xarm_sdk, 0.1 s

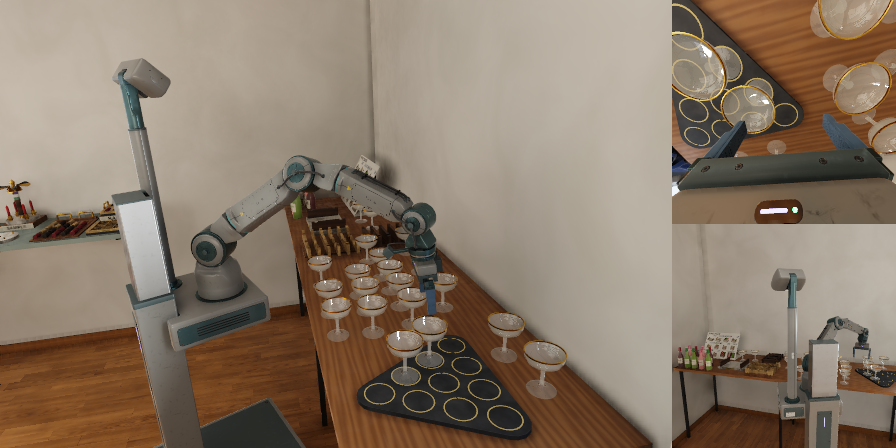R 463 -529 160, 9 -5 -99, 53 85 0, 110. Base. Camera -259 -1317 729, 48 82 -31, 85 -52 -6
arm.set_servo_cartesian([462.9, -528.5, 159.8, 179.8, 5.7, 148.1])
arm.set_gripper_position(850)
base.move(0.0, 0.0, 0.0)

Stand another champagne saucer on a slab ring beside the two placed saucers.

arm.set_servo_cartesian([500.4, -482.9, 159.6, 179.5, 6.8, 148.6])
base.move(-0.2, 0.0, 0.0)
